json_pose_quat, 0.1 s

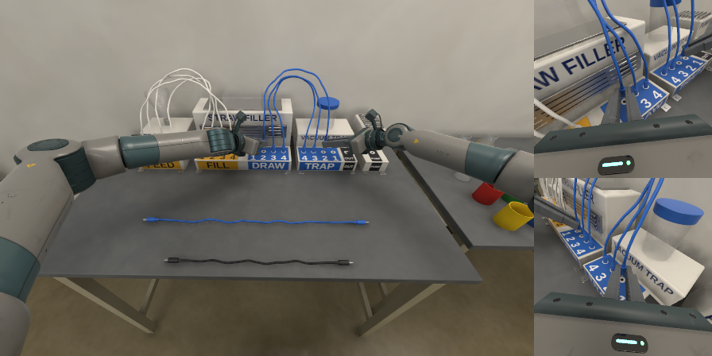R 837 -219 99, 61 61 -50, 71 -70 0, 12. L 836 31 99, 74 -46 -50, -53 -85 0, 12. Base. Camera 140 1 570, 73 1 -69, 2 -100 0
{"right": {"position": [0.837, -0.219, 0.099], "rotation": [0.193, -0.800, -0.332, -0.461], "gripper": 0.012}, "left": {"position": [0.836, 0.031, 0.099], "rotation": [0.137, 0.832, -0.239, 0.481], "gripper": 0.012}, "base": [0.000, 0.000, 0.000]}

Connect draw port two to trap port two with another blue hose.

{"right": {"position": [0.839, -0.221, 0.090], "gripper": 0.000}, "left": {"position": [0.836, 0.033, 0.090], "gripper": 0.000}}
